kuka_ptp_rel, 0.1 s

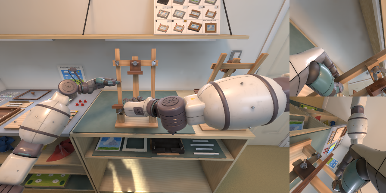R joints 133 42 -111 130 3 -41 5, 714 47 1096, 98 10 -16, -13 97 -19, 4, tips 22 40 153, 24 76 155, 9 54 93. L joints 69 33 -16 90 92 -54 61, 869 160 1122, 0 -100 0, -96 0 26, 1, tips 22 -43 153, 24 -73 155, 9 -56 78. Torso joints 417. Base. Head 0 30. Camera 234 0 1393, 87 0 -50, 0 -100 0

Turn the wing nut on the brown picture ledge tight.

R: PTP_REL {A1 2.97, A2 -1.70, A3 -2.81, A4 -0.04, A5 2.13, A6 -0.32, A7 -2.16}
R: GRIP(4.1)
L: PTP_REL {A1 0.12, A2 0.04, A3 0.02, A4 0.07, A5 -0.01, A6 -0.03, A7 0.12}
L: GRIP(0.0)
SET_torso({t1 -1.1})
